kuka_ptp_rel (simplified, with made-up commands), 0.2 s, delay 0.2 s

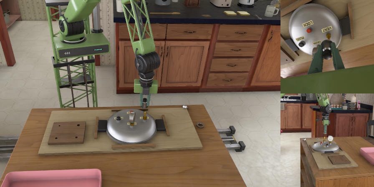R joints -16 47 107 0 27 39, 812 218 160, 0 0 -100, 38 93 0, 23. Torso joints 816. Base. Camera 1705 -204 889, -76 34 -55, 38 93 4

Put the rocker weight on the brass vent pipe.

PTP_REL {A1 -0.03, A2 0.18, A3 -0.05, A4 -0.02, A5 -0.13, A6 0.05}
GRIP(0.2)
